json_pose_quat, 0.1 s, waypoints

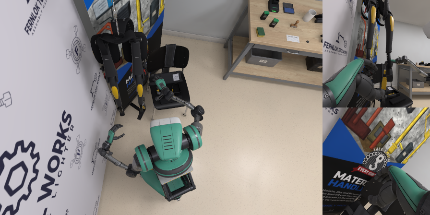R 705 -132 847, 55 5 -83, 83 12 55, 51, tips 15 13 125, 21 80 126, 4 80 125, -13 81 122, -28 83 109. L 410 280 846, 17 -92 -36, -72 14 -68, 62, tips 15 -9 124, 21 -85 125, 4 -85 125, -13 -86 122, -27 -88 109. Base. Camera -19 242 2409, 30 -20 -93, -39 -92 7
{"right": {"position": [0.705, -0.132, 0.847], "rotation": [0.200, 0.630, 0.721, 0.207], "gripper": 0.051, "thumb": [0.015, 0.013, 0.125], "index": [0.021, 0.080, 0.126], "middle": [0.004, 0.080, 0.125], "ring": [-0.013, 0.081, 0.122], "little": [-0.028, 0.083, 0.109]}, "left": {"position": [0.410, 0.280, 0.846], "rotation": [0.160, 0.375, -0.736, 0.540], "gripper": 0.062, "thumb": [0.015, -0.009, 0.124], "index": [0.021, -0.085, 0.125], "middle": [0.004, -0.085, 0.125], "ring": [-0.013, -0.086, 0.122], "little": [-0.027, -0.088, 0.109]}, "base": [0.000, 0.000, 0.000]}

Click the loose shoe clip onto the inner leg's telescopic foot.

{"right": {"position": [0.714, -0.145, 0.776], "rotation": [0.184, 0.664, 0.716, 0.112], "gripper": 0.052}, "left": {"position": [0.389, 0.257, 0.781], "rotation": [0.245, 0.373, -0.736, 0.509], "index": [0.021, -0.086, 0.125]}, "base": [-0.001, 0.000, 0.000]}
